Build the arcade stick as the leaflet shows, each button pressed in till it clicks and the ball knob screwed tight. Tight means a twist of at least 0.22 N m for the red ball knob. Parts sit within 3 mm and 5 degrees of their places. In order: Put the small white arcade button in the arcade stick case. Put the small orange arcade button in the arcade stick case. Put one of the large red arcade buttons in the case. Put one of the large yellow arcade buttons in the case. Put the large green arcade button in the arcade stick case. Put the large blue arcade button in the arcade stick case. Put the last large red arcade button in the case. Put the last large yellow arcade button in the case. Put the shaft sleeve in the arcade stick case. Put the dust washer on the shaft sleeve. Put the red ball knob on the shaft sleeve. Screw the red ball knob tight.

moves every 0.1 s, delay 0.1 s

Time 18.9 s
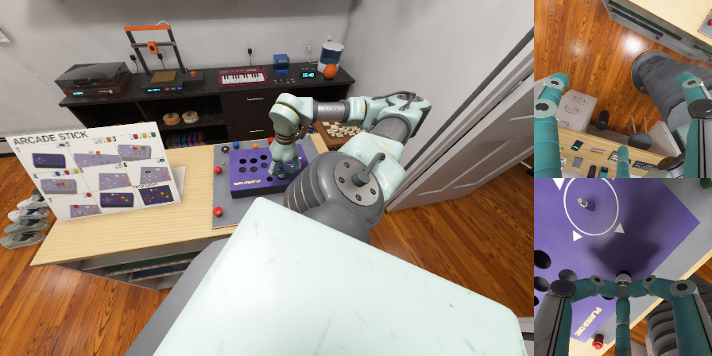C552 R515624354501600500526500403012t500486632i512507632m488507632e585563346 L393533228500600500546500589142t500582647i571459647m429459647e399500163 E438552

hold
hold
R500501499
R500504499
R500507499
R500508499
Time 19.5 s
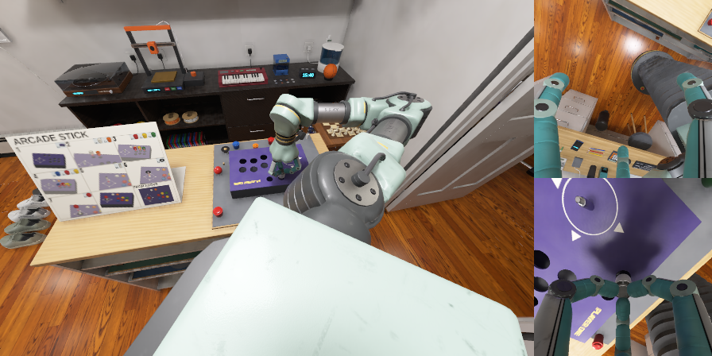C552 R515625354500600500526500403012t500486632i512507632m488507632e585563346 L393533228500600500546500589142t500582647i571459647m429459647e399500163 E438552

R501511499
R501513498
R501513498
R500512499
R500509499
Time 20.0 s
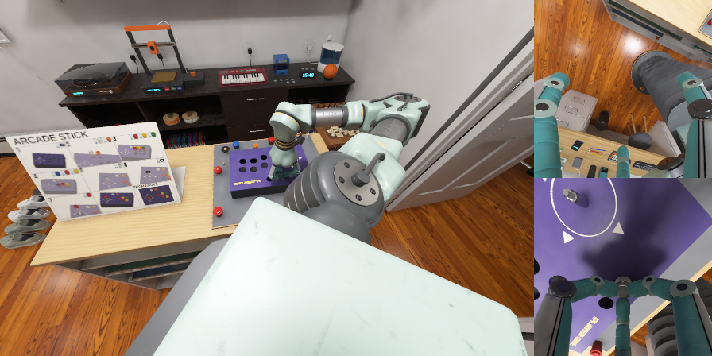C552 R515630354500600500526500403012t500486632i512507632m488507632e585564346 L393533228500600500546500589142t500582647i571459647m429459647e399500163 E438552

R500507499e497494504
R501504499e498494503
Re497495503
hold
hold
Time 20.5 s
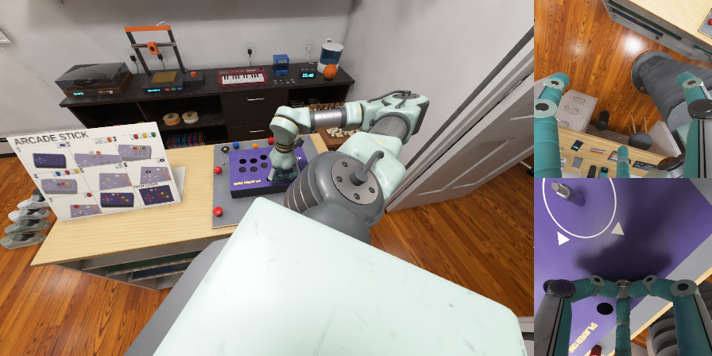C552 R515632354500600500526500403013t500486631i513508631m487507631e584562347 L393533228500600500546500589142t500582647i571459647m429459647e399500163 E438552

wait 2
R500499499
R501496499
R500495499
Rt500504498i493496496
Rm507496495
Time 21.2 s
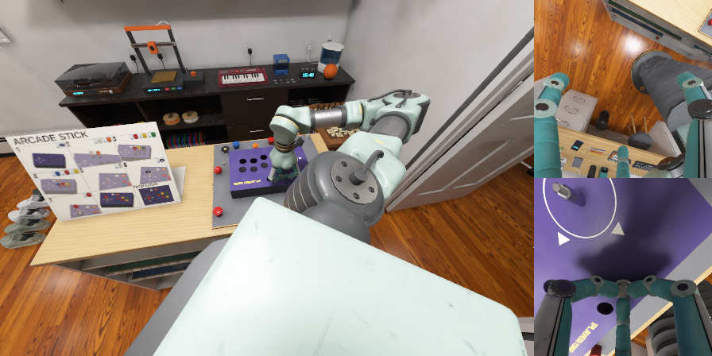C552 R515632354500600500526500403012t500486632i512508632m488508632e584562346 L393533228500600500546500589142t500582647i571459647m429459647e399500163 E438552

Rt500503498
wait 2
Rt500502499i496498498m504498498
Rt500501500i500501500m500501500
Rt500498500i501501500m498501500
Rt500496500i503501500m497502500
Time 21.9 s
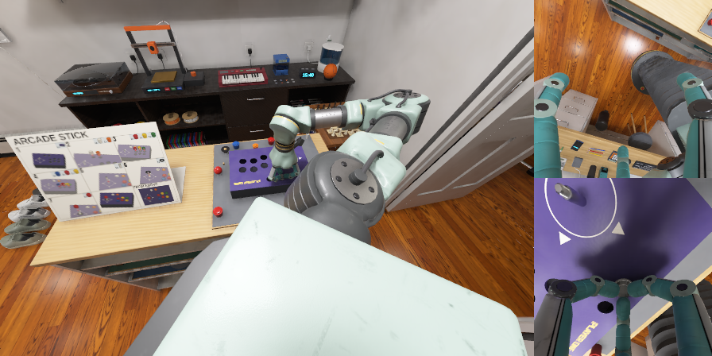C552 R515632354500600500526500403012t500487632i513508633m488508632e584562346 L393533228500600500546500589142t500582647i571459647m429459647e399500163 E438552

Rt500495500i504502500m496502500
Rt500496500
Rm498501500
hold
R500493500t500496501i504502500m496502501
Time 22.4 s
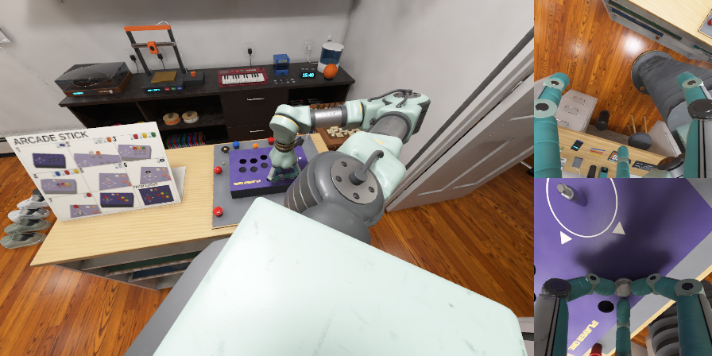C552 R515631354500600500526500403022t500481632i517510633m484510632e584562347 L393533228500600500546500589142t500582647i571459647m429459647e399500163 E438552

R498482504
R492477516m497501500
R483481533e482496517
R476489548e471492525
R471494557e464488529
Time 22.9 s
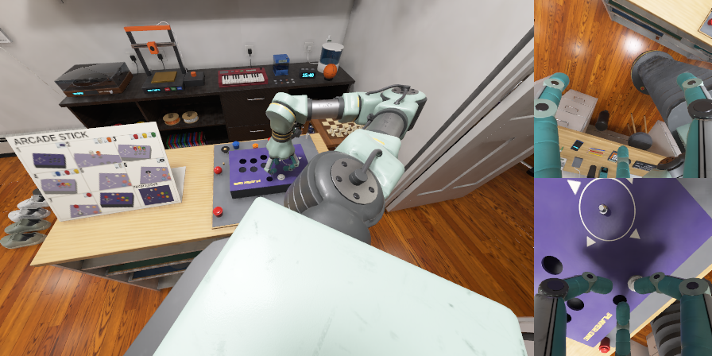C552 R512626361500600500526500403030t500477633i520512633m480511633e582560349 L393533228500600500546500589142t500582647i571459647m429459647e399500163 E438552

R470497561e460485529
R469498561
R469498561
R470497560
R470499559
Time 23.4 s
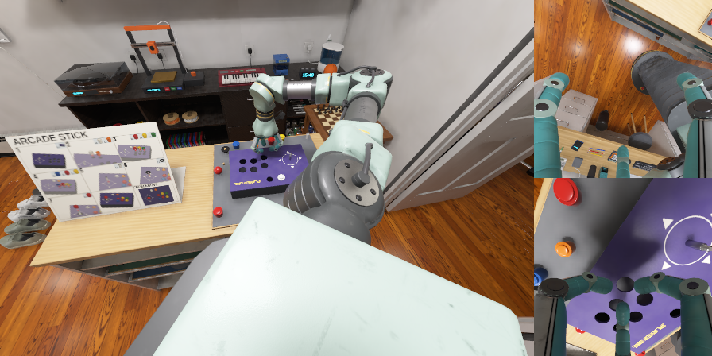C552 R499625387501600499526499403030t500477633i520512633m480511632e565555360 L394533228500600500546500589142t500582647i571459647m429459647e399500162 E438552

R471501558
R476507548
R484515532
R492517516
hold
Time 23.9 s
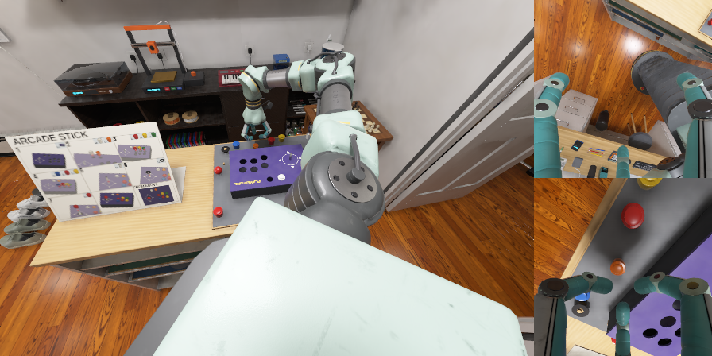C552 R489629407501600499526499404030t500477633i520512633m480511632e545549368 L394533228500600500546500589142t500582647i571459647m429459647e400500162 E438552

R501504500501500501500
R501499499
hold
hold
R500507500
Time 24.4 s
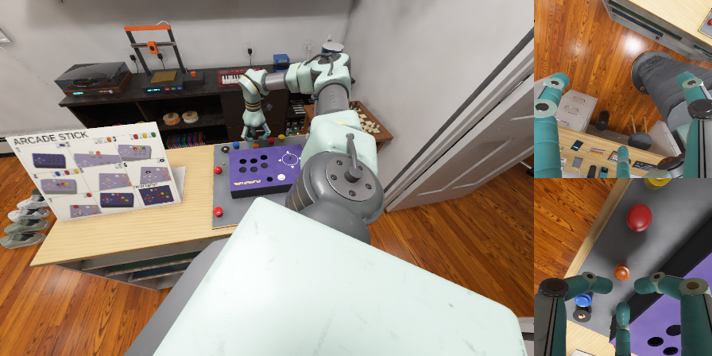C552 R488631408500600500526500404030t500477633i520512633m480511632e543550369 L394533228500600500546500589142t500582647i571459647m429459647e399500162 E438552

R500515500
R500522500
R500522500
R500519500
R501514500
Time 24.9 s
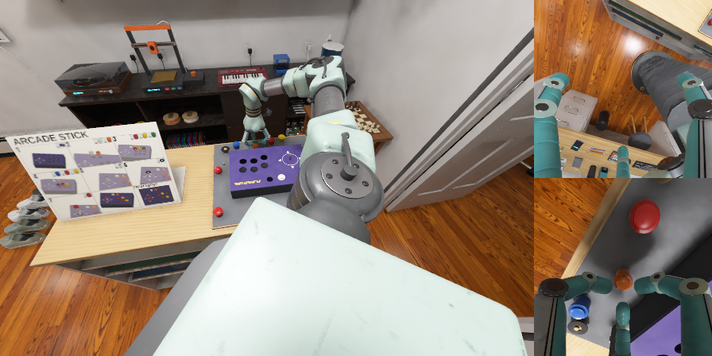C552 R488639409500600500526500404030t500477633i520512633m480511632e541552369 L394533228500600500546500589142t500582647i571459647m429459647e400500162 E438552

R500508499
hold
hold
R501498498t500506500i496498500m504498500
Ri496497500
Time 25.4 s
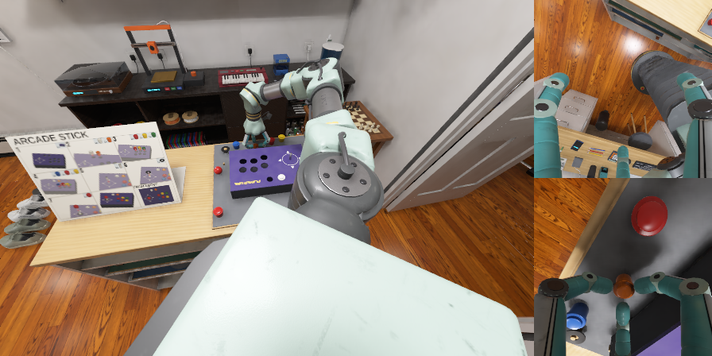C552 R488642409500600500526500404030t500477633i520512633m480511632e539553370 L394533228500600500546500589142t500582647i571459647m429459647e400500162 E438552

Rt500506499i496497500m504498500
Rt500504500i495497500m504498500
Rt500503500i495498500m504498500
Rt500503500i495498500m504497500
Rt500504500i495497500m504497500
